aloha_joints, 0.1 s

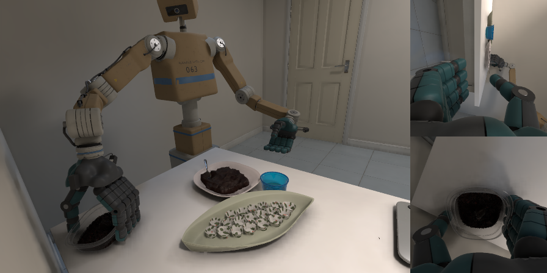R joints 13 60 60 54 -75 -62, 446 -736 33, 14 -15 -98, 76 65 1, 128, tips 0 -78 181, 43 76 184, 14 76 184, -14 76 184, -43 76 184. L joints 26 11 49 93 -82 75, 549 45 27, 10 -97 -20, 3 -20 98, 53, tips 0 41 181, 43 -38 184, 14 -38 184, -14 -38 184, -43 -38 184. Torso joints 520. Camera 971 -837 403, -68 66 -33, 72 69 -8
[0.459, 0.197, 0.855, 1.616, -1.425, 1.316, 0.34, 0.000, 0.041, 0.181, 0.043, -0.038, 0.184, 0.014, -0.038, 0.184, -0.014, -0.038, 0.184, -0.043, -0.038, 0.184, 0.222, 1.051, 1.042, 0.941, -1.301, -1.086, 0.82, 0.000, -0.078, 0.181, 0.043, 0.076, 0.184, 0.014, 0.076, 0.184, -0.014, 0.076, 0.184, -0.043, 0.076, 0.184, 0.520]

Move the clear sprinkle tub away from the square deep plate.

[0.459, 0.198, 0.856, 1.615, -1.425, 1.316, 0.34, 0.000, 0.041, 0.180, 0.043, -0.038, 0.184, 0.014, -0.038, 0.183, -0.014, -0.038, 0.183, -0.043, -0.038, 0.183, 0.222, 1.048, 1.045, 0.930, -1.302, -1.080, 0.72, 0.000, -0.069, 0.183, 0.043, 0.073, 0.185, 0.014, 0.073, 0.185, -0.014, 0.072, 0.185, -0.043, 0.073, 0.185, 0.520]
